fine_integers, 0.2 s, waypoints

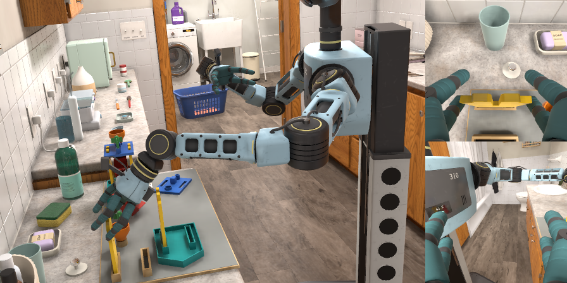R 348 -106 307, -48 88 -7, 88 47 -7, 112, tips 19 -66 131, 19 66 131, -19 66 131, -19 -66 131. L 623 513 143, 67 20 -72, 28 -96 0, 65, tips 19 42 132, 19 -39 131, -19 -47 131, -19 47 131. Camera 259 1440 644, 11 -94 -33, -99 -9 -8
34836,-10635,30731,-9181,-14273,-7602,11170,1859,-6583,13116,1857,6568,13122,-1857,6568,13122,-1857,-6567,13122,62320,51330,14333,-27866,-3955,-11330,6476,1857,4171,13168,1857,-3925,13150,-1857,-4688,13117,-1857,4656,13114

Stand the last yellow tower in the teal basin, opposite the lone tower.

34829,-10657,30730,-9174,-14278,-7615,11170,1859,-6583,13117,1857,6567,13123,-1857,6567,13123,-1857,-6567,13123,62264,51265,16721,-27866,-3952,-11323,7504,1857,4545,13152,1857,-4583,13093,-1857,-4538,13124,-1857,4510,13118
